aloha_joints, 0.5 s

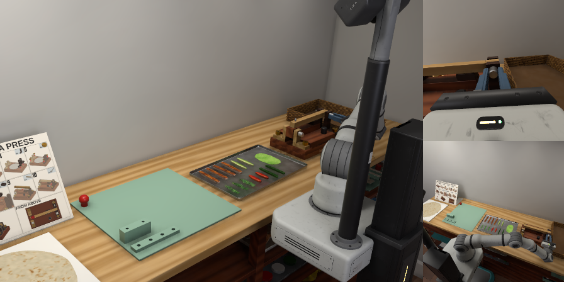R joints 72 72 61 103 77 45, 500 -653 134, 100 0 1, 0 -100 0, 20. Torso joints 560. Base. Camera -612 1223 890, 66 -64 -40, -69 -73 4
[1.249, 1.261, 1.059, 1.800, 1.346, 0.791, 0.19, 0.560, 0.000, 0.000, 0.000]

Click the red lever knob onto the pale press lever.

[1.248, 1.261, 1.059, 1.800, 1.344, 0.791, 0.33, 0.560, 0.000, 0.000, 0.000]
